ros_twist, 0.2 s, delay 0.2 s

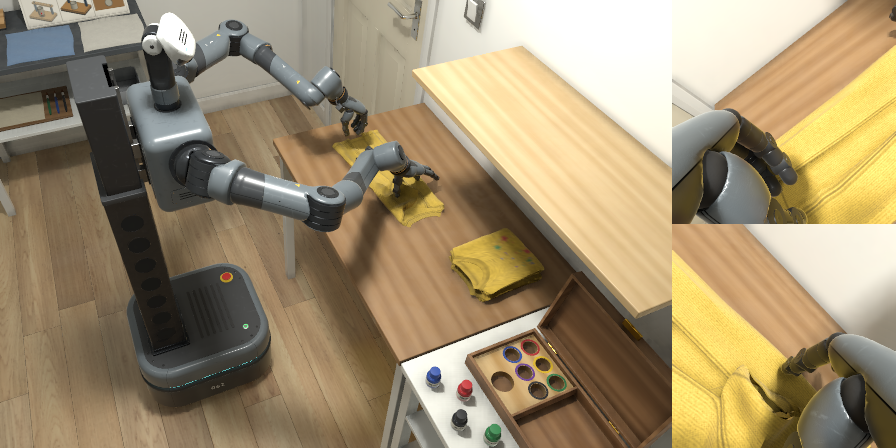R 695 -165 27, 2 0 -100, 97 25 2, 96, tips 14 8 123, 29 107 123, 6 146 108, -21 139 103. L 620 83 90, -8 -1 -100, -99 -7 8, 21, tips 17 -28 124, 25 -65 125, 6 -66 125, -14 -66 121. Base. Camera -90 -1329 1300, 29 63 -72, 92 -40 3

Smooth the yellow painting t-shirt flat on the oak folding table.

right_twist: {linear: {x: 0.001, y: -0.036, z: 0.059}, angular: {x: 0.00, y: 0.00, z: 0.00}}
right_gripper: {position: 0.096}
right_thumb: {thumb_x: 0.000, thumb_y: 0.000, thumb_z: 0.000}
right_index: {index_x: 0.000, index_y: 0.000, index_z: 0.000}
right_middle: {middle_x: 0.000, middle_y: 0.000, middle_z: 0.000}
right_ring: {ring_x: 0.000, ring_y: 0.000, ring_z: 0.000}
left_twist: {linear: {x: 0.000, y: 0.000, z: 0.000}, angular: {x: 0.00, y: 0.00, z: 0.00}}
left_gripper: {position: 0.021}
left_thumb: {thumb_x: 0.000, thumb_y: 0.000, thumb_z: 0.000}
left_index: {index_x: 0.000, index_y: 0.000, index_z: 0.000}
left_middle: {middle_x: 0.000, middle_y: 0.000, middle_z: 0.000}
left_ring: {ring_x: 0.000, ring_y: 0.000, ring_z: 0.000}
cmd_vel: {linear: {x: 0.000, y: 0.000}, angular: {z: 0.00}}
